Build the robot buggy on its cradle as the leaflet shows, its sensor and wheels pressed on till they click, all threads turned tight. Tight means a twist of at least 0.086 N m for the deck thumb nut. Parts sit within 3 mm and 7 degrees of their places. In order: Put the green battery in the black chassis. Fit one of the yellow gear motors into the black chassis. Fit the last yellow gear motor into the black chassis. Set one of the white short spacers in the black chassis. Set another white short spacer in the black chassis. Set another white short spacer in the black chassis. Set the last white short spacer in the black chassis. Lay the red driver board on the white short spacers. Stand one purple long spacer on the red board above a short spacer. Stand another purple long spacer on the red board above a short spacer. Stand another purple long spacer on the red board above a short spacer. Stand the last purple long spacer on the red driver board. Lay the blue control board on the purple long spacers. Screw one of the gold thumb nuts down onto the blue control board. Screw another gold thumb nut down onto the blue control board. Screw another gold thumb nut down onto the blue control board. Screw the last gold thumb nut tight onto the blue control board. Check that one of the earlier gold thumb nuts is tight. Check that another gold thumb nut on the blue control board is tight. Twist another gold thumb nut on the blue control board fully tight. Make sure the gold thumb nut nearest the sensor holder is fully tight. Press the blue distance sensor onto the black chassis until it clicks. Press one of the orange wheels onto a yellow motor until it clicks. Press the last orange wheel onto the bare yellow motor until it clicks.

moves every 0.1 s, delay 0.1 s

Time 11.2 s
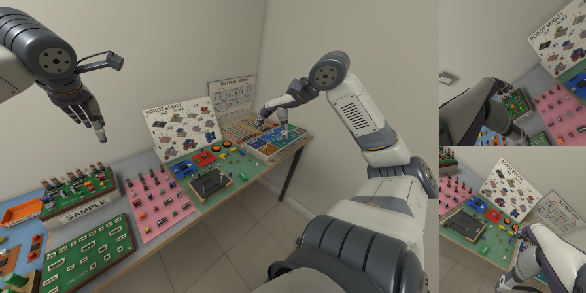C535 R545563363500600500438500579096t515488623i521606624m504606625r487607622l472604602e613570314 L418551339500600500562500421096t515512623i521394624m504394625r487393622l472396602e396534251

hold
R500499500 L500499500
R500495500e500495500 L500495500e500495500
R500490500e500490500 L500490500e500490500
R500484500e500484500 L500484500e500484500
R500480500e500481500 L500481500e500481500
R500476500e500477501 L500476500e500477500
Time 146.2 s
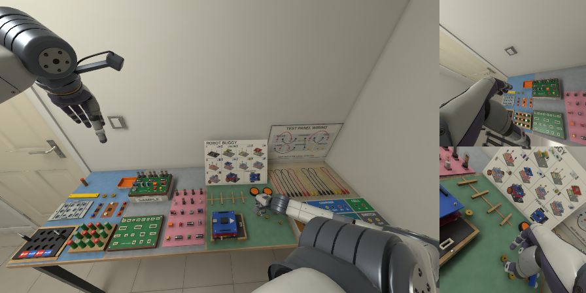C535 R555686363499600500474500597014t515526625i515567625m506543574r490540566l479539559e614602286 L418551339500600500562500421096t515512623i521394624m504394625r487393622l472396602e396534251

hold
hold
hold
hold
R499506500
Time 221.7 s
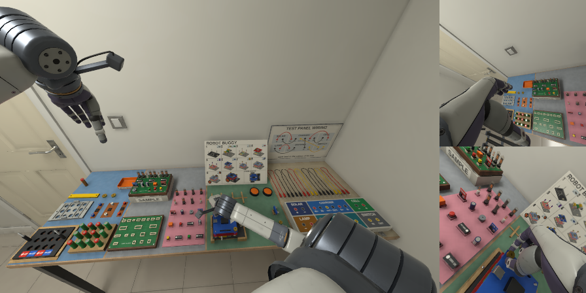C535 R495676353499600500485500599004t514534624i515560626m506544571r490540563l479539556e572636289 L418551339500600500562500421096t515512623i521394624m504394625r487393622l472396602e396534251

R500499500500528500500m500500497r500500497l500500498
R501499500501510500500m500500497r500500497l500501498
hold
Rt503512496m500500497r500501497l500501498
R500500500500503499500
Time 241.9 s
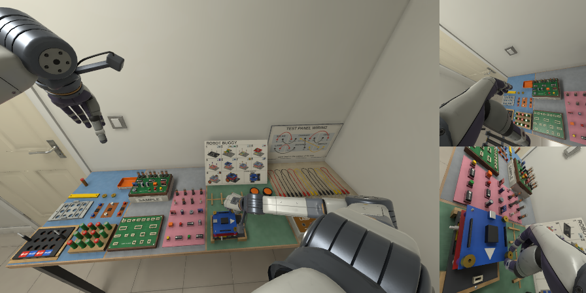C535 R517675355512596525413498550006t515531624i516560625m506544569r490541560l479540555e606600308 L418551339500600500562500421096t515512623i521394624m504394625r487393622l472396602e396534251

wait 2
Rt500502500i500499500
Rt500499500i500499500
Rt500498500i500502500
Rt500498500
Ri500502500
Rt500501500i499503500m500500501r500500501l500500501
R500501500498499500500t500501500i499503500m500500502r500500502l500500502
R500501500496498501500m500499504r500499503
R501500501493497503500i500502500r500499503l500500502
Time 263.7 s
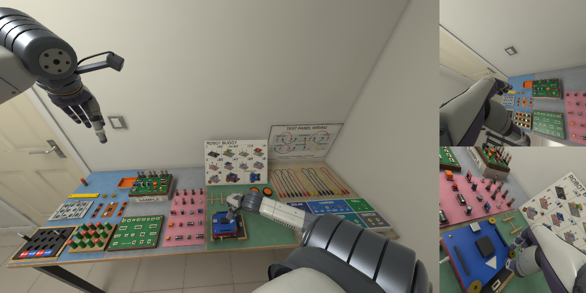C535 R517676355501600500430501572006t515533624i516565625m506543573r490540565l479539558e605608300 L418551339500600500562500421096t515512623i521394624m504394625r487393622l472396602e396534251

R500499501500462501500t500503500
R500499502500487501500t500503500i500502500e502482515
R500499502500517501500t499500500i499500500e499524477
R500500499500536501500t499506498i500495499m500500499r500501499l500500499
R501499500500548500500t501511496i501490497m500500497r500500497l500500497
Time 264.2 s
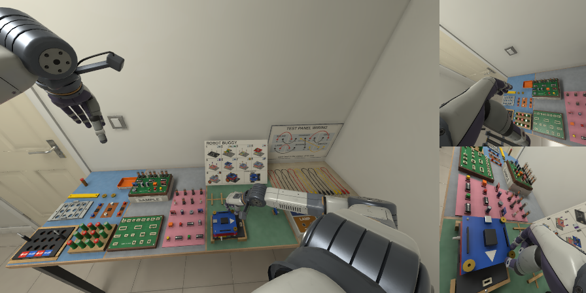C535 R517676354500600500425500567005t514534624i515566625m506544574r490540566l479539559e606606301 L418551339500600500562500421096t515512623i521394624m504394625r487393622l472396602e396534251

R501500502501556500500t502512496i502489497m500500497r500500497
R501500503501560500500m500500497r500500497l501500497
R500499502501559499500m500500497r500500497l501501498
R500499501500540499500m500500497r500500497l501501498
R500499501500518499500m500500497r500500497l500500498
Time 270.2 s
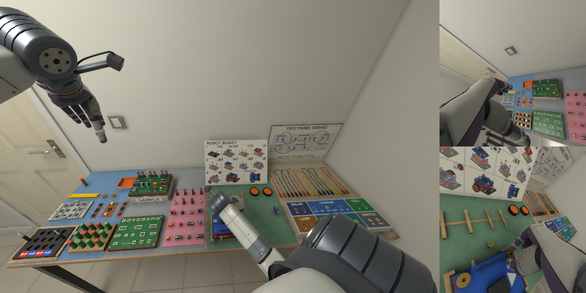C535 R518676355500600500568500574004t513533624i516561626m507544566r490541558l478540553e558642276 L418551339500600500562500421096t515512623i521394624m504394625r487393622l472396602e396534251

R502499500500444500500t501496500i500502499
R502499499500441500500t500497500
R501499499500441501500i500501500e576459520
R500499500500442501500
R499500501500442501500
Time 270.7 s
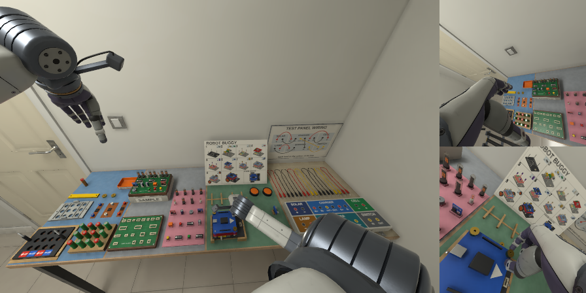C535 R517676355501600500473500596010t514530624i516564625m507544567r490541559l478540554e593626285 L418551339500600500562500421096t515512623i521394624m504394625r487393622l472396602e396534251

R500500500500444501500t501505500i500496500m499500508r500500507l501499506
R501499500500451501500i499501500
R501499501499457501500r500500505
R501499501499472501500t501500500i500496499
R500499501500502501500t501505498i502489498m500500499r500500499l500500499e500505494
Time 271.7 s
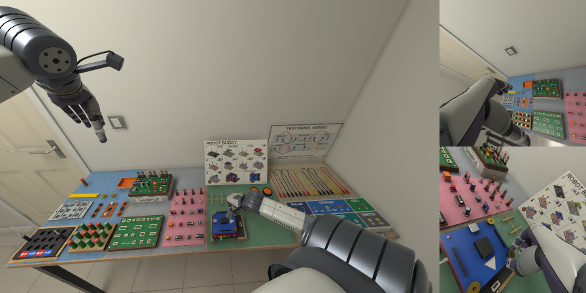C535 R517676355500600500465500594003t514534624i516561625m506544570r490540562l479539556e595624285 L418551339500600500562500421096t515512623i521394624m504394625r487393622l472396602e396534251

R501499501500550499500m500500497r500500497l500500498
R501498500501528499500m500500497r500501497l500500498
hold
Rt503509497i501490497m500500497r500501497l500501498
Rt502505499i500494499m500500497
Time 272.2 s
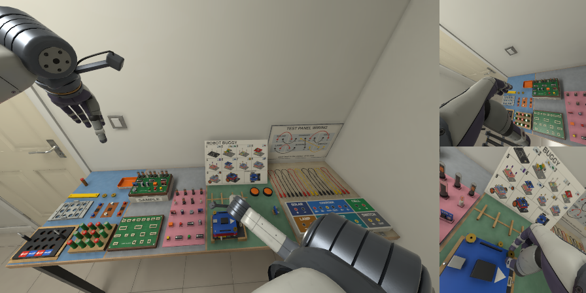C535 R518676355500600500509500600003t515534624i516561625m506544566r490541558l479540553e580636276 L418551339500600500562500421096t515512623i521394624m504394625r487393622l472396602e396534251

Rt502504499i500496499m500501498r499501499l500501499
R500499500m500501500l500501500
Rm500500501r500501501l500500501
hold
hold
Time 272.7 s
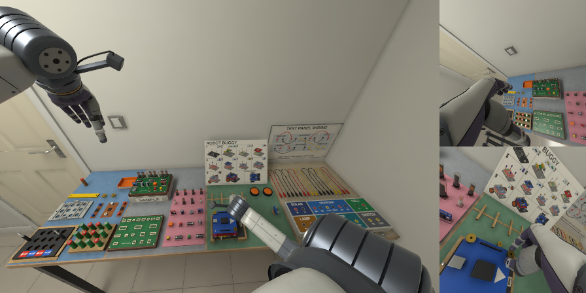C535 R518676355500600500510500600005t515533624i516561625m506544565r490542558l478541552e580636277 L418551339500600500562500421096t515512623i521394624m504394625r487393622l472396602e396534251

R500499501500524500500e470512497
R500499501500547500500
R498499499500559500500t500506499i500495499m500500501r500500501e430519503
R498499499500552499500t500505499i500496499e445510513
R499499500500513499500t500501500i500498500m500501500r500500499
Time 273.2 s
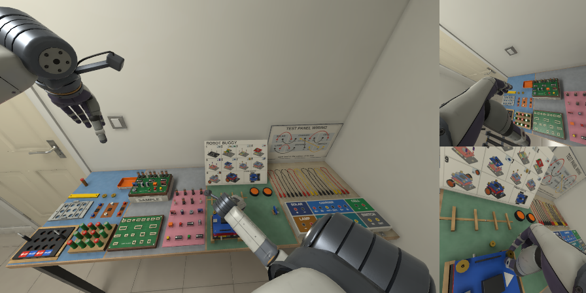C535 R518676355500600501571500571004t515534624i515562625m506544565r490542559l478541553e557642277 L418551339500600500562500422096t515512623i521394624m504394625r487393622l472396602e396534251

R501500501500471500500t501498500i500500499m500500499r500500499e540491502
R503500499500447500500t501496500i500502500
R502499499500442500500i500502500
R500500499499441500500e575461518
R499500500499439500500t499499500m500500502r500500502l500500502
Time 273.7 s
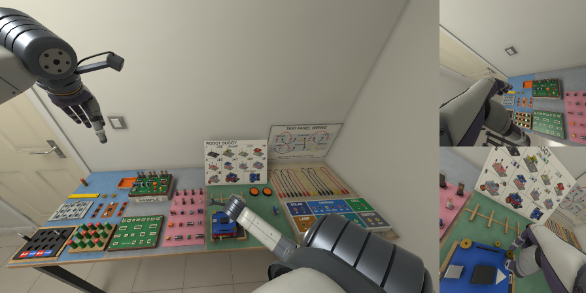C535 R517676355501600500501500600009t516530624i515564625m506544564r490542558l478541553e584632282 L418551339500600500562500421096t515512623i521394624m504394625r487393622l472396602e395534252

R499500500499439500500m500501504r500500503l500499503
R499500500500442501500t499505500i500496500m500500509r500498508l501498507
R500500499500448502500
R500499499499456502500t500505500i501495500
R501499500499465501500t500505500i500500499
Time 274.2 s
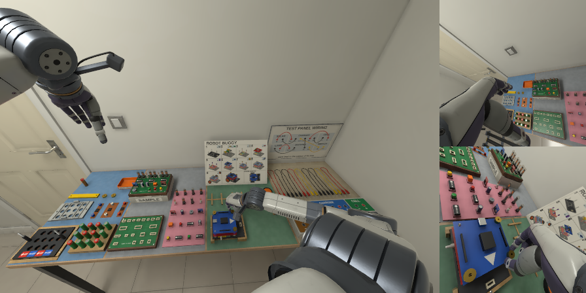C535 R517676354501600500419500558005t515533625i515563626m507544573r490540566l479539560e606601306 L418551339500600500562500421096t515512623i521394624m504394625r487393622l472396602e395534251

R500499501500492501500t500503499i501495499e501490509
R500500501500521500500t500508497i501490497m500500498r500500498l500501498
R501500499500539500500t500511496i502487497m500500497r500500497l501500497e490558449
R502499501500550500500t502512496i502488496m500500497l501500497
R502499501500557500500t503513496i502488496m500500497r500500497l501500497
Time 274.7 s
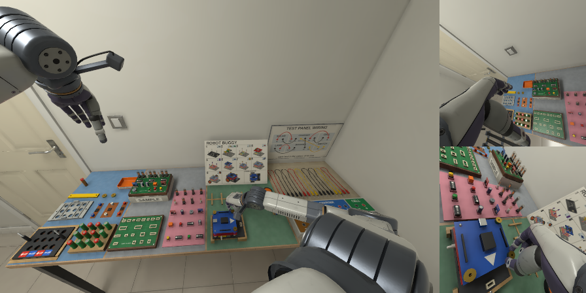C535 R517676355500600500441500581003t514534624i516561626m507544571r490540563l479539557e602614294 L418551339500600500562500421096t515512623i521394624m504394625r487393622l472396602e396534251

R501500501501560500500m500500497r500500497
R501500501501561499500t502512496m500500497l500500498
R501499501500560499500t501512496m500500497r500500497l500500498e425542477
R501499500500560499500
R500500500500559499500m500500497r500501497l500501498e428521502
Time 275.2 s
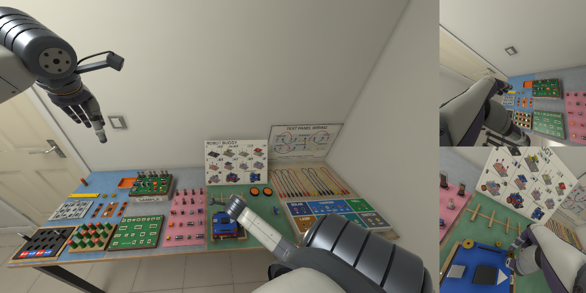C535 R518676355499600500542500591004t516534624i516561625m507544567r491540559l479539554e569640276 L418551339500600500562500421096t515512623i521394624m504394625r487393622l472396602e396534251

R500499499500548499500t501509497i501492497m500500498r500500499
R501499500500508499500t500503499i500498499m500500501r500500501l500500501e494501505
R501499500500466499500t501499500i500501500
R502499499500444499500t501496500i500503500e573480502
R502499498500440500500t500497500i500503500
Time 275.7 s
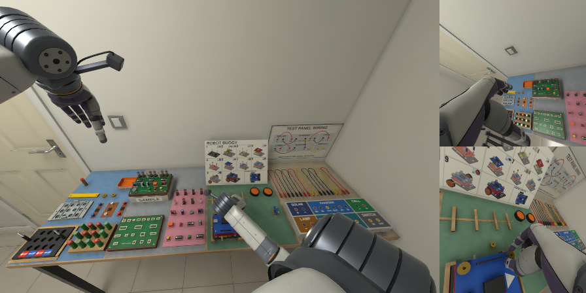C535 R518675355501600500540500592007t517532624i516562625m507544567r491540560l479540554e570639278 L418551339500600500562500421096t515512623i521394624m504394625r487393622l472396602e396534251

R501500499500439501500e579459519
R499500500500439501500t499499500m500500502r500500501l500500501
R498500500499438501500t499499500i499501500m500499503r500500503l500500502
R498500499499440501500t499505500i500496500m499499507r499500506l500500505
R499499498500448501500t499505500i500496500
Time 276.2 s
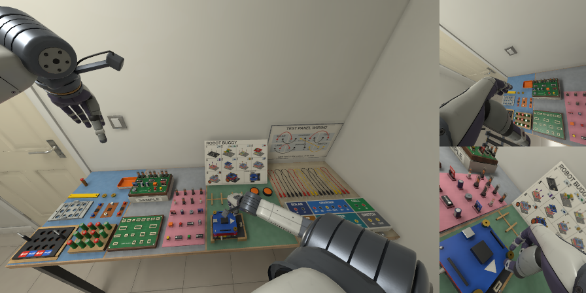C535 R518676355501600500440501580009t516530624i516564625m507543571r490540563l479539557e603613296 L418551339500600500562500421096t515512623i521394624m504394625r487393622l472396602e396534251

R500498498500456501500i500495500
R500499499499466501500t500501500i500499500r500500501
R500499501500494501500t500505498i500494498m500500499r500500499l501500499e501493505
R500499500500523501500t500510496i501490496m500500497r500500497l501500497
R501500498500540501500t499511497i501492498
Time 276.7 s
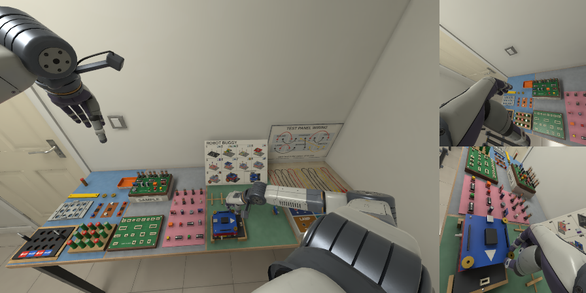C536 R518676355501600500420501559004t515533624i516560625m506543573r490540565l479539558e607601305 L418551339500600500562500421096t515512623i521394624m504394625r487393622l472396602e396534251

R501499500501549501500t501511497i501492498m500500497r500500497l501500497
R501499501501556500500i502490497m500500497r500500497
R501499501500559499500t502511497i502488496m500500497l500500498
R501499500500559499500t501510497m500500497r500500497l500500498
R501499500500559499500m500500497l500500498
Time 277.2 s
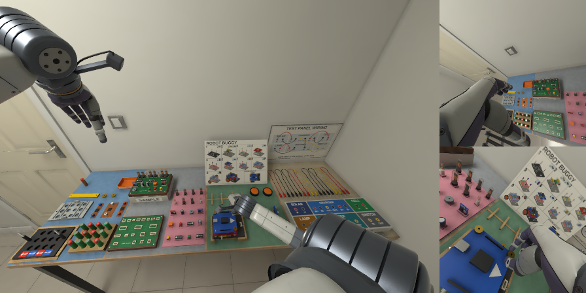C535 R518676355499600500503500600003t516534624i516561625m506544568r490540560l479540554e584634279 L418551339500600500562500421096t515512623i521394624m504394625r487393622l472396602e396534251

R501499499500559499500m500500497r500501497l500501498
R501499499500559499500e429519503
R501499499500544498500t500507498i501493498
R501500500500503498500t500502500i500498500m500500501r500499501l500499501
R501500500500463499500t500498500i500502500e548490500
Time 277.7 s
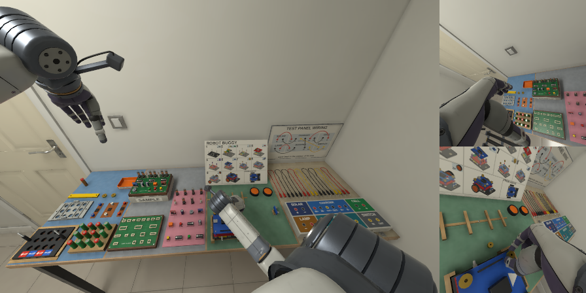C536 R518676355500600500570500572004t516534624i516561625m506544566r490540558l478540553e557642277 L418552339500600500562500421096t515512623i521394624m504394625r487393622l472396602e397534251

R502499499500444500500t500496500i500504500
R502499498500439500500e580469510
R501500499500439501500i499502500
R499500500500439501500t499499500m500500502r500500502l501500502
R498499500500440501500t499499500m500501503l500500503e564436545
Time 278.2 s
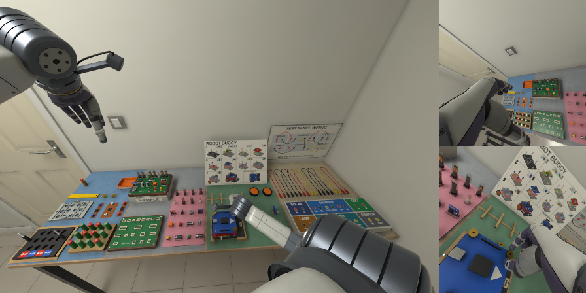C535 R518676355501600500475500597009t516530624i516565625m506544567r490540559l478539554e593626285 L418551339500600500562500421096t515512623i521394624m504394625r487393622l472396602e395534251

R498499499499442501500t499505500i500496500m500500507r500501507l501500506
R499499498499449501500t499505500
R500499499499456501500i500495500
R501499500500469501500t499499500i500495500
R501499501500498501500t500504499i500497499e501501497
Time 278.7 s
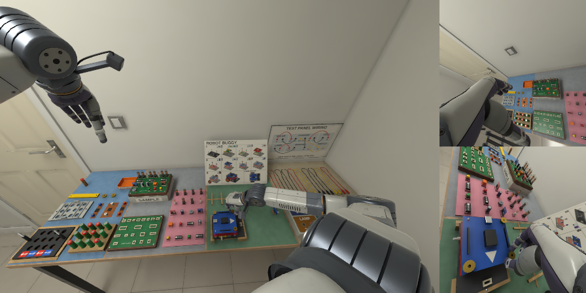C535 R517676355501600500412501548006t516532625i515561626m506544574r490540566l479539560e607595311 L418551339500600500562500421096t515512623i521394624m504394625r487393622l472396602e396534251

R500499499500525501500t500509497i501492497m500500498r500500498l500500498e497540463
R501500498500541501500t501515495i502490496m500500497r500500497
R501499500501551500500t502515495i502489496m500500497l501500497
R501499501501556500500t502512497i502488496m500500497r500500497
R501499501501559500500t501510497m500500497r500500497l501500497
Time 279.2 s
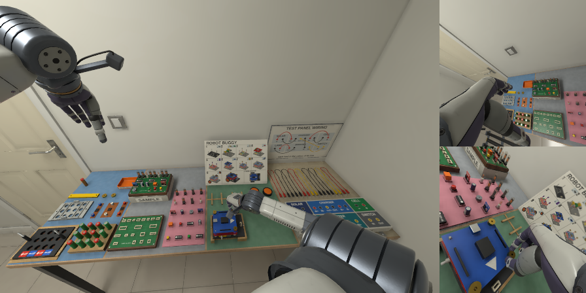C535 R517676355500600500464500593002t516535624i516561625m506544571r490540563l479539557e596623287 L418551339500600500562500421096t515512623i521394624m504394625r487393622l472396602e396534251

R501499500500550499500m500500497r500500497
R502499500500529499500m500500497r500500497l500500498
R502499500m500500497r500500497l500500498
hold
Rt501511497m500500497r499501498l500501498
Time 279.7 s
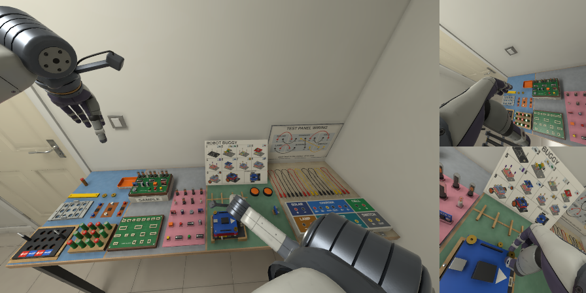C535 R518675355499600500511500599003t516534624i516560625m506544566r491540558l479540553e580636277 L418551339500600500562500421096t515512623i521394624m504394625r487393622l472396602e396534251

R502499500500501499500
R502499500500518499500
R502500500500540499500m500501498r500501499l500501499e450518494
R501500499500554500500e437518502
R501500499500555499500t499510497i501490497e442511513
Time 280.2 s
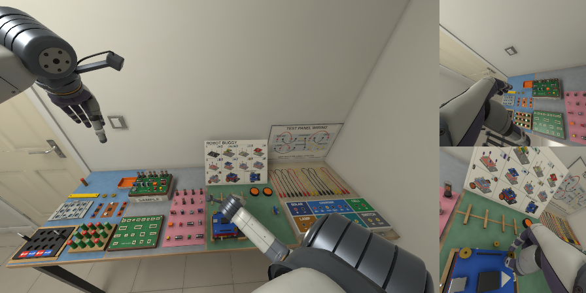C535 R518676355499600500555500583004t517534624i516560625m506545563r490541557l478541552e563641276 L418551339500600500562500421096t515512623i521394624m504394625r487393622l472396602e396534251

R501499499500521499500t499504499i500496499m500500501
R501499500500477499500t500499500i500501500m500499501r500499501l500499501e533492504
R502500499500448500500t501496500i500502500
R502499498500440500500t500496500i500504500
R501500499500439500500e577462516
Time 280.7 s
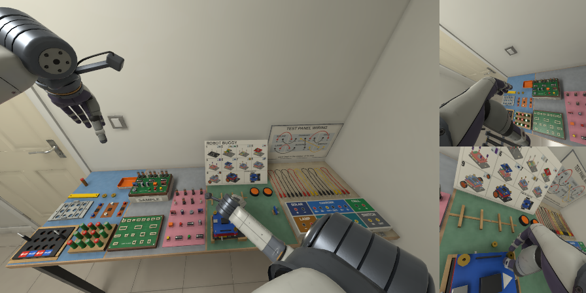C535 R518676355500600500527499596008t518530625i516562626m506544564r490541558l478540552e576637280 L418551339500600500562500421096t515512623i521394624m504394625r487393622l472396602e395534252

R498500500499439500500i500502500m500500501
R497500500499439500500t499499500m500501504r500500502l501499502
R498499499499440501500t498504500i500496500m500499511r500500509l501499507e554428552
R499499498500446501500t498506500i500495500r500500508
R500499498500454502500i500495500
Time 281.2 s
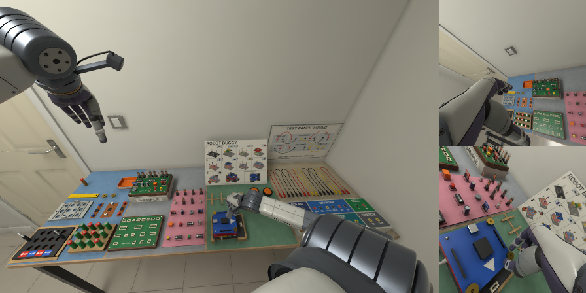C535 R518676355502600500431501573007t516531625i516562626m507543573r490540565l479539558e605607301 L418551339500600500562500421096t515512623i521394624m504394625r487393622l472396602e396534251

R500499499499460502500t499500500i500494500
R500499501499483501500t499505499i500496499m500501500e502477519
R500499501500512501500t500510497i501492497m500500498r500500498l500500499e500521480
R500500498500532501500t501515496i502490496m500500497r500500497l500500497
R502499498501544500500t503515495i502489496m500500497l501500497
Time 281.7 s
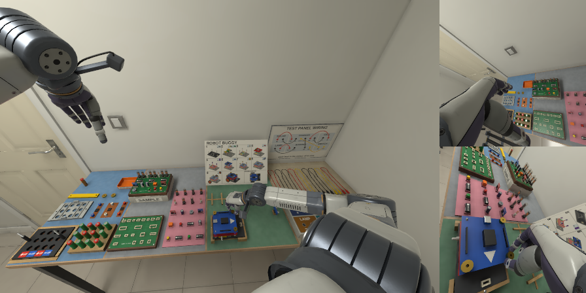C536 R517676355500600500424500565004t515533625i516560626m507543573r490540564l479539558e606604302 L418552339500600500562500421096t515512623i521394624m504394625r487393622l472396602e396534251

R502499499501552500500i502487495m500500497r500500497
R500499500501558500500t502513496m500500497r500500497l501501498
R499499501500559500500t501511496m500500497l500500498
R499499501500559499500m500500497r500500497l500500498e428547473
R499499500500559499500m500500497l500500498
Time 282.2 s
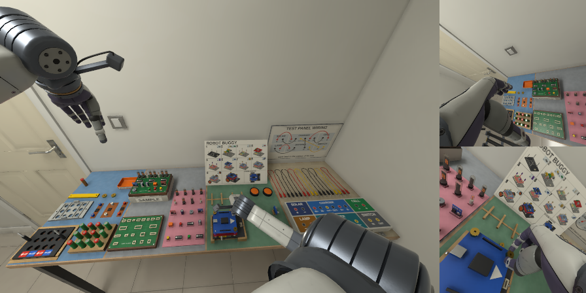C535 R518676355499600500514501599004t516533624i516560625m507544568r490540560l479540555e580635279 L418551339500600500562500421096t515512623i521394624m504394625r487393622l472396602e396534251

R499499500501558499500t501513496m500500497r500501497l500501498e424526495
R499499499500557499500t501512497i502489497r500500498e432516507
R499498500500525499500t500505499i500495499m500500499r500500499
R499499500500481499500t501499500i499500500m500500502r500499502l500499501
R502499500500450499500t501497500i499502500r500500502e565484501
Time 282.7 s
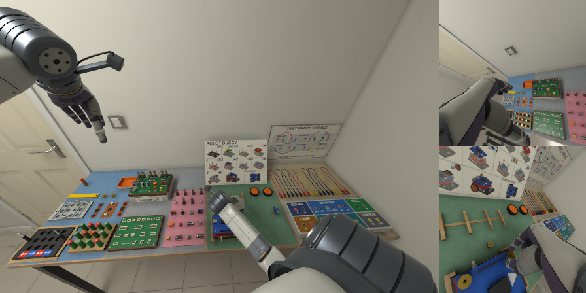C536 R518676355500600500564500577005t515532625i516560626m507544566r491540558l479540553e562642277 L418552339500600500562500421096t515512623i521394624m504394625r487393622l472396602e397534251

R502499499500441500500t501497500i500504500
R501499500500440501500e577463516
R498500500500439501500
R497500500500440501500m500500502r500500502l500500502
R497500499499440501500t499504500i500497500m499500507r500500506l501499506
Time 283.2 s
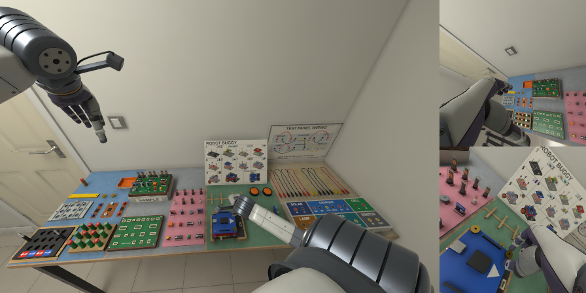C535 R518676355501600500466500594010t516529625i516564626m507544568r491540560l478539554e596622288 L418551339500600500562500421096t515512623i521394624m504394625r487393622l472396602e396534251

R499499498499445501500t499506500i500494500e540426558
R500498499500454501500t499506500
R500499499499460501500t500502499i500497499m500500501
R500499500499480501500t500505498i501493497m500500499l500501499e502475522
R501499501500510501500t500510497i502488496m500500497r499500497l500500498e500518483
